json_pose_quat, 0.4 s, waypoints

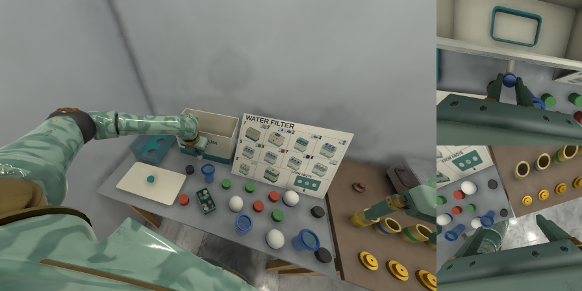R 384 -318 271, 0 0 -100, 0 -100 0, 110. L 499 295 110, 26 0 -97, 5 -100 1, 27. Base. Head 24 48. Camera 134 31 641, 61 27 -74, 41 -91 0
{"right": {"position": [0.384, -0.318, 0.271], "rotation": [0.000, -1.000, 0.000, 0.000], "gripper": 0.110}, "left": {"position": [0.499, 0.295, 0.110], "rotation": [0.001, 0.991, 0.025, 0.131], "gripper": 0.027}, "base": [0.000, 0.000, 0.000], "head": [0.417, 0.837]}

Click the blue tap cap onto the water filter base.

{"right": {"position": [0.385, -0.318, 0.270]}, "left": {"position": [0.499, 0.295, 0.098], "rotation": [-0.001, 0.992, 0.024, 0.125], "gripper": 0.000}}
